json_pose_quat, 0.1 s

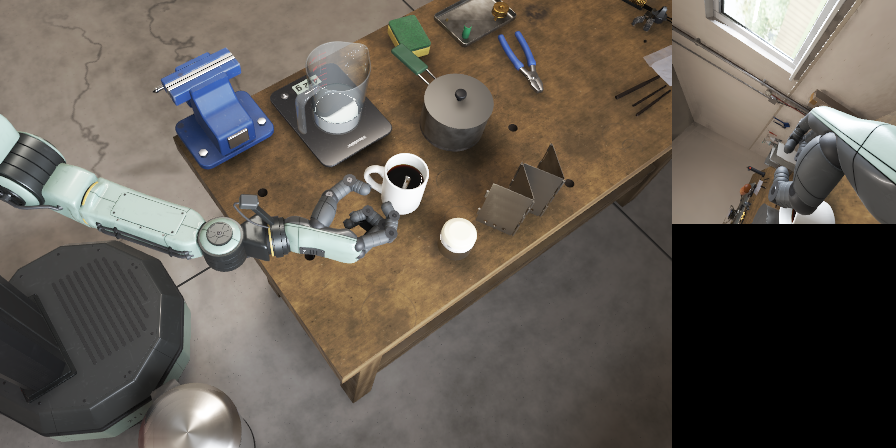R 622 -497 173, 98 19 8, 19 -98 -9, 14, tips 22 33 129, 23 80 131, 8 52 89, -13 48 80. Camera 273 -841 1008, 28 36 -89, 82 -58 2
{"arm": {"position": [0.622, -0.497, 0.173], "rotation": [0.100, -0.678, -0.034, -0.728], "gripper": 0.014, "thumb": [0.022, 0.033, 0.129], "index": [0.023, 0.080, 0.131], "middle": [0.008, 0.052, 0.089], "ring": [-0.013, 0.048, 0.080]}}

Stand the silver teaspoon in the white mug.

{"arm": {"position": [0.618, -0.497, 0.178], "rotation": [0.101, -0.675, -0.036, -0.730], "gripper": 0.015}}
